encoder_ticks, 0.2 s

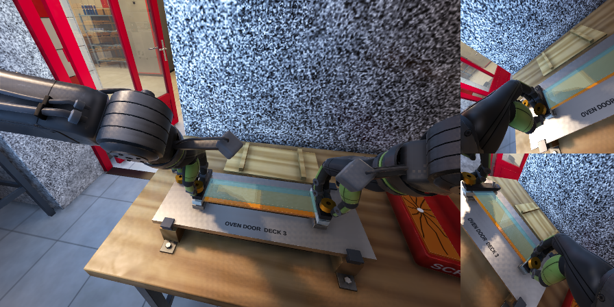R joints 127 54 -101 135 86 -71 64, 374 -131 134, 0 0 -100, 94 35 0, 17, tips 12 30 124, 24 63 125, 6 62 124, -10 40 61, -21 40 55. L joints 142 45 -115 135 87 -74 91, 373 142 134, -1 0 -100, -100 -5 1, 18, tips 14 -30 123, 24 -64 126, 6 -63 124, -10 -40 61, -21 -39 55. Torso joints 296. Base. Camera 107 16 430, 79 15 -59, 18 -98 0
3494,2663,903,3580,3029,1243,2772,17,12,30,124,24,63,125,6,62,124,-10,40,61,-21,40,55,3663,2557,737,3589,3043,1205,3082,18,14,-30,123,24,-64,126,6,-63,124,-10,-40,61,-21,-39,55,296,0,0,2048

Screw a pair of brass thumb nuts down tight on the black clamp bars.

3536,2554,882,3577,3018,1105,3106,3,19,57,114,22,49,121,5,52,120,-10,40,58,-21,40,53,3624,2665,758,3575,3077,1324,2737,3,18,-54,115,22,-49,120,6,-52,120,-10,-40,60,-21,-39,53,295,0,0,2048
